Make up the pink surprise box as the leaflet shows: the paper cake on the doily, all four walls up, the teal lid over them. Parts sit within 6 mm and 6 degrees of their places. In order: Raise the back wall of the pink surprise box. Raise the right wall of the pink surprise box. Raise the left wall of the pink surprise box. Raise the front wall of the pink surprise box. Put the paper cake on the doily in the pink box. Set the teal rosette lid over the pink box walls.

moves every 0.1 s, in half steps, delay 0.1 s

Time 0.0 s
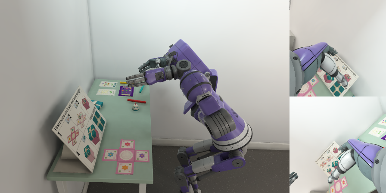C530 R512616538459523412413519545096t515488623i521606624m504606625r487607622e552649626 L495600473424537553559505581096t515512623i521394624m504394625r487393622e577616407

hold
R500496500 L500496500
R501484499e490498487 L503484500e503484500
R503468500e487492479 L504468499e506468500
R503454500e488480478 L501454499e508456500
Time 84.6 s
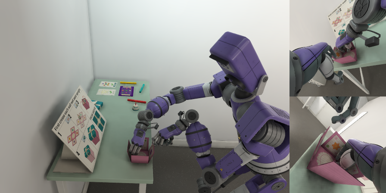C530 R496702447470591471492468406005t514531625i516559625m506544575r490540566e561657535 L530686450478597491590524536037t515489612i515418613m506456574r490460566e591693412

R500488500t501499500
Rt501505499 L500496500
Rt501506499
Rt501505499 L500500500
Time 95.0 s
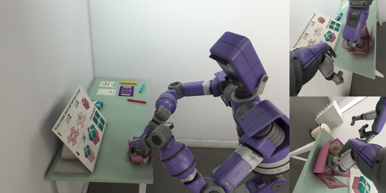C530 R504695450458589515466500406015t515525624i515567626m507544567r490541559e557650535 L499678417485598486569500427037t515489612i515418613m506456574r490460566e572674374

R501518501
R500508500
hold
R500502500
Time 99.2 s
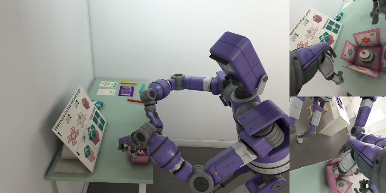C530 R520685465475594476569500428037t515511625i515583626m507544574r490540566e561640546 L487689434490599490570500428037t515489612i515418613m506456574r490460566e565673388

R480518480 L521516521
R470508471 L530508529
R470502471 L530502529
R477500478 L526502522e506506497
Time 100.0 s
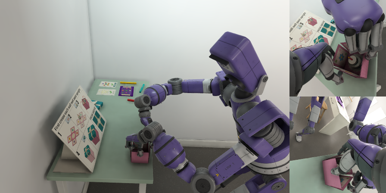C530 R512690458475594476569500428037t515511625i515583626m507544574r490540566e555643537 L496692443490599490570500428037t515489612i515418613m506456574r490460566e568676388

hold
hold
hold
R511480511e504482518 L489480489
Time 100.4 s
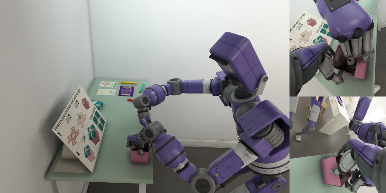C530 R511690457475594476569500428037t515511625i515583626m507544574r490540566e555643535 L497692444490599490570500428037t515489612i515418613m506456574r490460566e568677388

R521460524500502500500 L481458476
R509452531500512500500 L498448453
R490456535500522500500 L522452432
R474470538499530501500 L540466416499500501500
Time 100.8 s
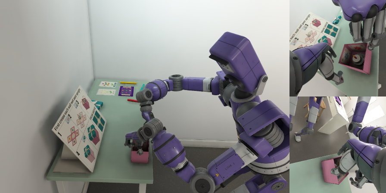C530 R513682463473594478565500424037t515511625i515583626m507544574r490540566e557639541 L496684436490599490570500428037t515489612i515418613m506456574r490460566e566673386

R467484540499536501500 L550482412
R462492544499538501500 L553490406497502503500
R464496543499538504500 L554494407
R464498543499538504500 L554496407497500500500
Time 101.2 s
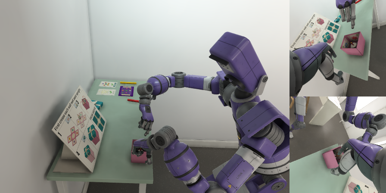C530 R505678472467593485542500409037t515511625i515583626m507544574r490540566e561637548 L506679417487599489569501428037t515489612i515418613m506456574r490460566e574674371

R462496541500536503500 L554496407
R462498541500536503500e516490518 L554498407497500500500
R461498543499538504500e517488520 L554500405
R461498543499538504500e514488517 L555500403497500500500e581490445
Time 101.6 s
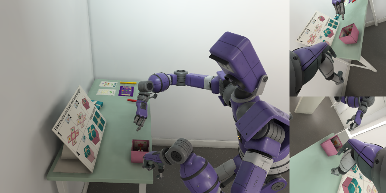C530 R497678481462592494515500401037t515511625i515583626m507544574r490540566e565635553 L518678397486598487569500428037t515489612i515418613m506456574r490460566e588674356

R462500541500538503500 L556500409497500500500e582492454
R461500543500538503500 L556500406e584488459
R462500541501538504500 L551500410499500501500e579490471
R459500541501538504500 L542500426e562494482
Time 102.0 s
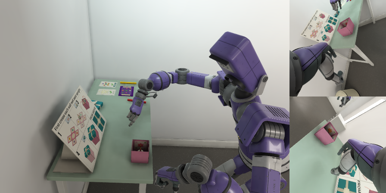C530 R488677491460591505487500401037t515511625i515583626m507544574r490540566e568633555 L530678376485598486569500427037t515489612i515418613m506456574r490460566e607672345

R461500540501536504500 L529500450e538498493
R461500540501536504500 L512500476
R459502541501538501500
R459502541501538501500
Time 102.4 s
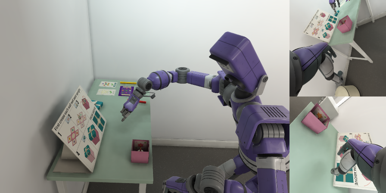C530 R480677500461590517460500408037t515511625i515583626m507544574r490540566e568632556 L535678367484598486569501427037t515489612i515418613m506456574r490460566e616671343

R458500543501538504500 L500500500
R457500544501536504500
R455500546503534503500
R459500541501520501500
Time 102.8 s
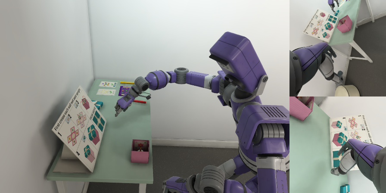C530 R471678510466590528436500423037t515511625i515583626m507544574r490540566e566632554 L535678367485598486569500427037t515489612i515418613m506456574r490460566e616671343

R468502536501506501500
R482502521
hold
hold
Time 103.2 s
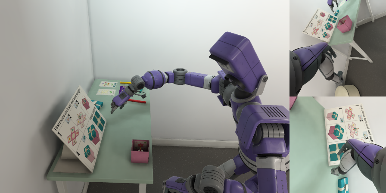C530 R465678517467589531432500427037t515511625i515583626m507544574r490540566e563632551 L535678368485598486569500427037t515489612i515418613m506456574r490460566e616671343

hold
hold
B502497500
B506492500
L499500501 B510486500
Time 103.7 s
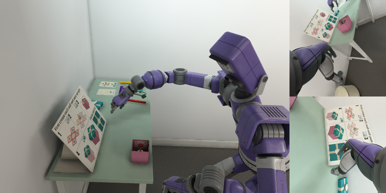C530 R465678517467589531432500427037t515511625i515583626m507544574r490540566e563632552 L535678368485598486569500427037t515489612i515418613m506456574r490460566e616671343

B513481500
B516476499
B519473499
R499500501 B522469499
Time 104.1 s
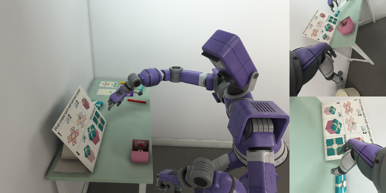C530 R459678526467589531432500427037t515511625i515583626m507544574r490540566e558632559 L528678377485598486569500427037t515489612i515418613m506456574r490460566e611671351

B524466500
B524465500
B525463500
B525464499
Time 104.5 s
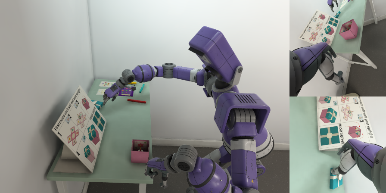C530 R448678541467589531432500427037t515511625i515583626m507544574r490540566e548632574 L518678392485598486569500427037t515489612i515418613m506456574r490460566e600671365

B525465499
B523467499
B521469500
B519473500
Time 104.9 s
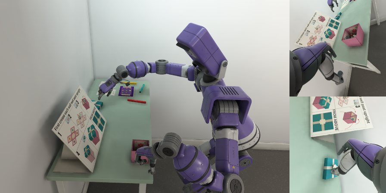C530 R437678557467589531432500427037t515511625i515583626m507544574r490540566e537632589 L507678407485598486568500427037t515489612i515418613m506456574r490460566e589671380

B517477500
B513482499
B509486499
B506492500
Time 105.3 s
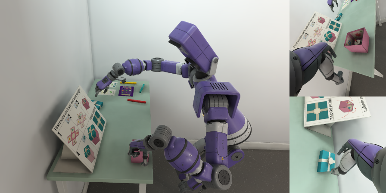C530 R431678566467589531432500427037t515511625i515583626m507544574r490540566e530632599 L500678417485598486568500427037t515489612i515418613m506456574r490460566e582671391

hold
hold
hold
hold
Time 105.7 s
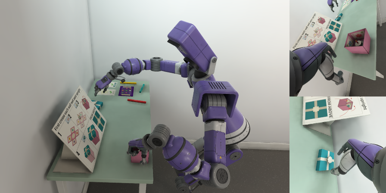C530 R430678567467589531432500427037t515511625i515583626m507544574r490540566e528632601 L499678417485598486568500427037t515489612i515418613m506456574r490460566e580671393

hold
hold
hold
R482512499
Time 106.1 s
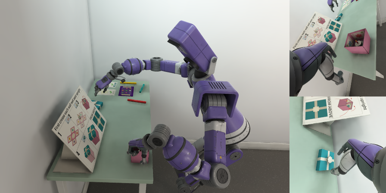C530 R430678567467589531432500427037t515511625i515583626m507544574r490540566e528632601 L499678418485598486568500427037t515489612i515418613m506456574r490460566e580671393

R460526500
R449542498
R450554496
R465568496
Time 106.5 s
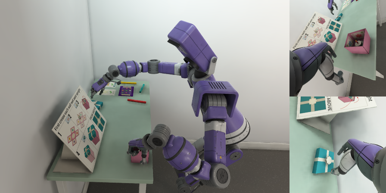C530 R421684567467589531432500427037t515511625i515583626m507544574r490540566e523635595 L499678418485598486568500427037t515489612i515418613m506456574r490460566e580671393

R479570499
R489556500
R494534500
R499514499
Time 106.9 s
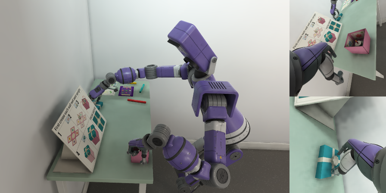C530 R417697567467589531432500427037t515511625i515583626m507544574r490540566e519641586 L499678418485598486568500427037t515489612i515418613m506456574r490460566e580671393

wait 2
Ri500499500
Rt500502500i500498500
Rt500505500i500496500
hold
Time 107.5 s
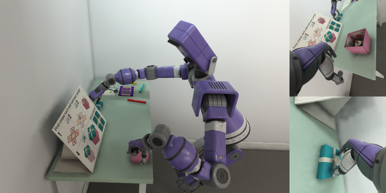C530 R417698566467589531432500427036t514512625i515582626m507544574r490540566e519642585 L499678418485598486568500427037t515489612i515418613m506456574r490460566e580671393

Rt501504500i501495500
Rt501504500i500494500
Rt501504500
Rt500504500i500494500
Rt500504500i500493500
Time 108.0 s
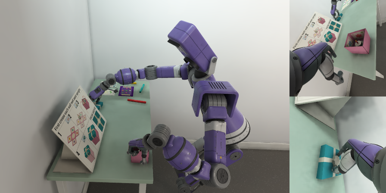C530 R417698567467589531432500427028t514517625i515576626m507544574r490540566e519642585 L499678418485598486568500427037t515489612i515418613m506456574r490460566e580671393

Rt500505500i500493500
Rt501505500i501493500
Rt501505500i501492500
Rt501505500i501497500
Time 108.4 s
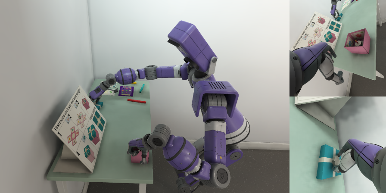C530 R417698566467589531432500427020t514522625i515570626m507543574r490540566e519642585 L499678418485598486568500427037t515489612i515418613m506456574r490460566e580671393

Rt501503499i501494498
Rt500508498i501490497m500500498r500500498
R501500501t500509498i501488497m500500497r500500497
R504486499t501509498m500500497
R511468494t501508498i501491498m500500497r500500497
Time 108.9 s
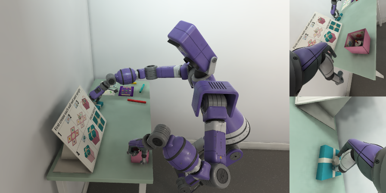C530 R418697566467589531432500427017t514523624i515567626m507544571r490540563e519641586 L499678418485598486568500427037t515489612i515418613m506456574r490460566e580671393

R532446478t501505499i501495499m500500497r500500497e520470545
R555434464500498500500t501505499m500500497e528464558
R569434453r500501498
R576444445499496499500t501507499i501494499
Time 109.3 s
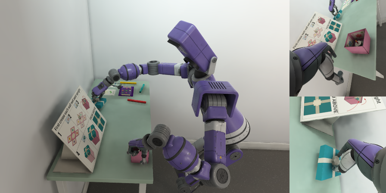C530 R426686561466589531432500427018t515522624i515567626m507544568r490540560e523636594 L499678418485598486568500427037t515489612i515418613m506456574r490460566e580671393

R579450440499494499500
R580458438t500509498i501492498m500500499r500501499
R581462437500496500500i501491498m500501498r500501498
R583464435500494500500t500510498m500500497
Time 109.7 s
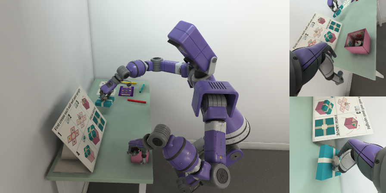C530 R443676548465589530434500425018t515523624i515567626m507544567r490542559e529633602 L499678418485598486568500427037t515489612i515418613m506456574r490460566e580671393

R583466435500494497500i501490498m500500497r500501498e504484507
R581466434500494497500t501509499m500501498e497482500
R581470428e490488493
R581474426500496500500e483492483
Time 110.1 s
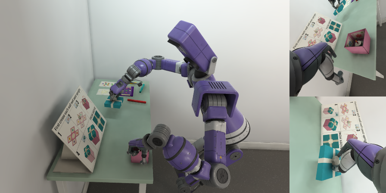C530 R461669534464589528437500422018t514523624i515567626m507545563r490543557e530630604 L499678418485598486568500427037t515489612i515418613m506456574r490460566e580671393

R576478426500494500500
R571480421
R567484417500496497500
R566488413501494499500
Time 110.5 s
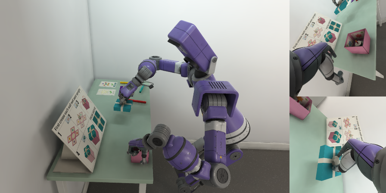C530 R477664518463589527440500420018t515523625i515567626m507545563r490543557e525629599 L499678418485598486568500427037t515489612i515418613m506456574r490460566e580671393

R558496409500494500500e453496428
R553502403500494500500t501508498i501492498
R541510401t501509498
R533514398499496499500
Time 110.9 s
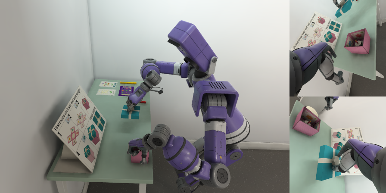C530 R489664498462589526443500418018t515523624i515567626m507545563r490543557e515629582 L499678418485598486568500427037t515489612i515418613m506456574r490460566e580671393

R526522396499494499500t501506499i501495499m500499501r500499501
R523526397500494500500t501505499m500499502r500499502e480510397
R524528398500494500500m500499503e488508398
R527526398500494500500t500506499r500499502e496512398
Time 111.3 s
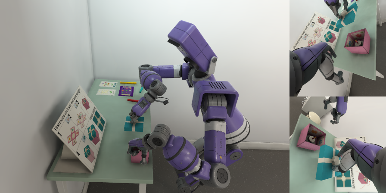C530 R495668475462589525446500416018t515523624i515567626m507544565r490542558e509632560 L499678418485598486568500427037t515489612i515418613m506456574r490460566e580671393

R533526401t500508499i501493498e503514400
R536522406i501492498r499500500
R532518430499498501500t501509498i501491498m500501499r500501499
R524510459t501510498m500501498r500501498
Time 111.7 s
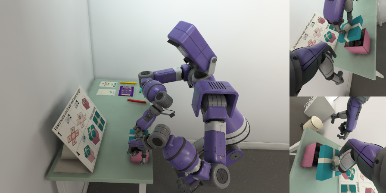C530 R502674454462589524448501415018t515523624i515567626m507544566r490542559e509634537 L499678418485598486568500427037t515489612i515418613m506456574r490460566e580671393

R513506481t501509498i501492498r500501498
R504502493t501505499i501494499r500500499
Rm500499501r500499501
R501500499t500505499i500495499m499499502r500499502
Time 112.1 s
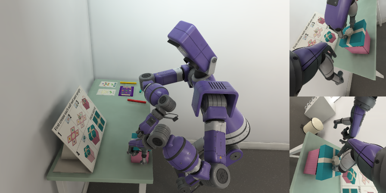C530 R504675450461589524448500414018t515523624i515567626m507545564r490543557e511635531 L499678418485598486568500427037t515489612i515418613m506456574r490460566e580671393

Rm499499503r500499502
hold
hold
R496504501500502500500
R493508501
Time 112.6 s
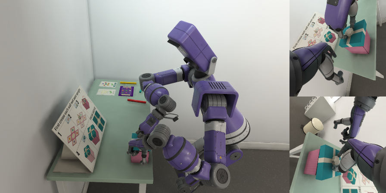C530 R504675450461589524448500414018t515523624i515567626m506543567r490541559e511635531 L499678418485598486568500427037t515489612i515418613m506456574r490460566e580671393

R494514500
R499518499
R500520500
R500520500
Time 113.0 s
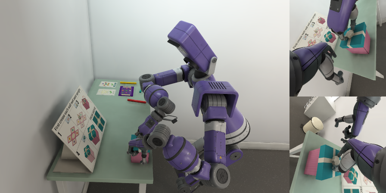C530 R503678450461589524448500415018t515523624i515567626m506543567r490541559e511637531 L499678418485598486568500427037t515489612i515418613m506456574r490460566e580671393

R500522500
R500522500
R500518500
R500514500
